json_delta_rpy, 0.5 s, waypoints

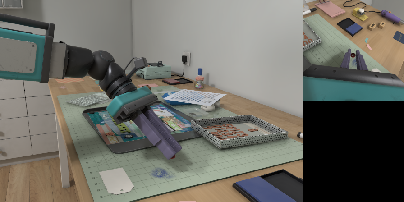R 522 418 58, 74 -11 -66, -14 -99 0, 20. Camera 698 -136 336, -37 89 -27, 93 38 0

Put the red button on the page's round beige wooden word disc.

{"arm": {"position": {"x": -45.7, "y": 194.5, "z": 14.8}, "rotation": {"roll": -0.4, "pitch": -1.1, "yaw": 23.6}, "grip": 0.13}}
